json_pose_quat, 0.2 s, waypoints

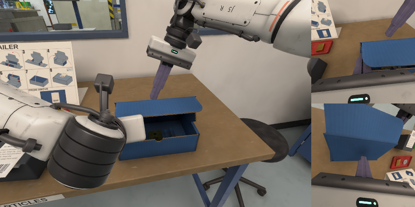R 561 22 156, -6 34 -94, -16 92 35, 0. L 464 118 115, 80 15 -58, 22 -97 5, 2. Base. Head 2 34. Camera 158 3 393, 83 3 -56, 3 -100 0
{"right": {"position": [0.561, 0.022, 0.156], "rotation": [0.017, 0.082, -0.981, -0.175], "gripper": 0.000}, "left": {"position": [0.464, 0.118, 0.115], "rotation": [0.030, -0.881, -0.109, -0.459], "gripper": 0.002}, "base": [0.000, 0.000, 0.000], "head": [0.034, 0.592]}

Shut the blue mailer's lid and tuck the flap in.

{"right": {"position": [0.558, 0.020, 0.151], "rotation": [0.017, 0.087, -0.981, -0.175]}, "left": {"position": [0.464, 0.119, 0.114], "rotation": [0.029, -0.884, -0.112, -0.453], "gripper": 0.000}}
